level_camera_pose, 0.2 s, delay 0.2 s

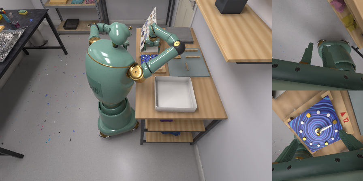R 126 836 1028, 0 100 1, 95 0 -32, 110. L -131 985 1238, -1 100 -1, 57 0 -82, 25. Base. Camera 1797, -1 82 58, 100 2 0
R532709507500600501595500468110 L467746559499600499557500418025 B500500500

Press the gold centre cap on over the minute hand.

R532702510500600501595500468110
